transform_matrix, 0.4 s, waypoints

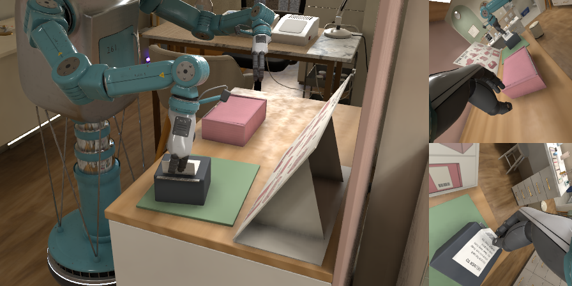R 560 -425 938, -30 31 -90, 22 -90 -38, 0, tips 15 39 124, 21 51 126, 4 51 125. L 547 201 943, 7 -20 -98, -34 92 -21, 36, tips 15 -21 125, 21 -72 125, 4 -72 125. Base. Camera 980 -1252 1486, -33 82 -47, 93 38 1
right matrix: 0.928 0.225 -0.296 0.560 0.316 -0.897 0.309 -0.425 -0.196 -0.380 -0.904 0.938; gripper: 0.000; thumb: 0.015 0.039 0.124; index: 0.021 0.051 0.126; middle: 0.004 0.051 0.125
left matrix: -0.938 -0.340 0.072 0.547 -0.347 0.917 -0.197 0.201 0.001 -0.209 -0.978 0.943; gripper: 0.036; thumb: 0.015 -0.021 0.125; index: 0.021 -0.072 0.125; middle: 0.004 -0.072 0.125
base: 0.000 0.000 0.000

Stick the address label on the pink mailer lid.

right matrix: 0.930 0.228 -0.288 0.555 0.315 -0.898 0.307 -0.408 -0.189 -0.376 -0.907 0.973; thumb: 0.016 0.048 0.121; index: 0.020 0.043 0.123; middle: 0.004 0.048 0.124
left matrix: -0.938 -0.340 0.073 0.547 -0.347 0.917 -0.197 0.201 0.000 -0.210 -0.978 0.943; index: 0.021 -0.072 0.126; middle: 0.004 -0.072 0.126
